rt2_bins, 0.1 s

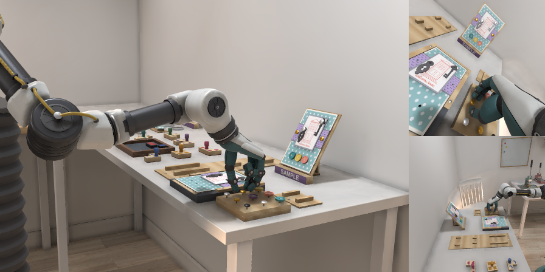R 515 -510 44, 0 0 -100, 98 -21 0, 20, tips 15 29 125, 23 64 125, 6 64 125, -10 40 67, -22 39 59. Base. Camera -246 -1261 379, 64 74 -20, 76 -65 1

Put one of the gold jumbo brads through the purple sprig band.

0 129 128 126 128 128 128 202 128 128 128 128 128 128 128 128 128 128 128 128 128 128 128 128 128 128
